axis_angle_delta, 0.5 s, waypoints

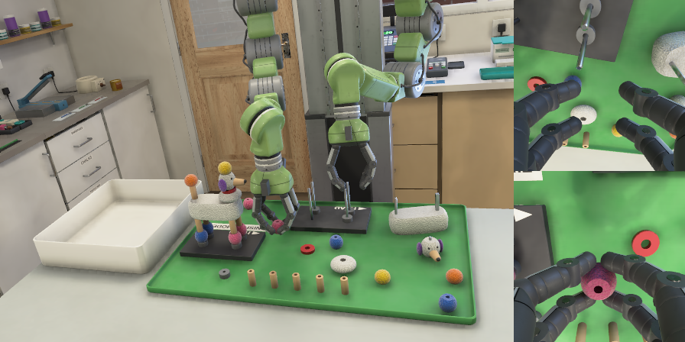R 540 -70 81, 0 0 -100, 1 100 0, 3, tips 19 -10 145, 18 9 146, -18 9 145, -18 -11 146. L 436 89 140, 28 5 -96, -16 99 0, 32, tips 18 24 147, 18 -24 147, -18 -24 147, -18 24 147. Base. Camera 1462 265 647, -85 -34 -40, -31 94 -15

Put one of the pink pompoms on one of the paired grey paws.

right position: -6.9 7.5 6.2; rotation: -0.33 0.94 -0.01 0.4; gripper: 0.0; thumb: -0.1 1.1 -0.5; index: 0.0 -1.7 -0.8; middle: 0.0 -1.5 -0.7; ring: 0.0 1.8 -0.9
left position: 4.9 9.9 0.9; rotation: -0.17 0.99 -0.01 10.7; gripper: 3.2; thumb: 0.0 0.0 0.0; index: 0.0 0.0 0.0; middle: 0.0 0.0 0.0; ring: 0.0 -0.1 0.0
base: 0.0 0.0 0.0
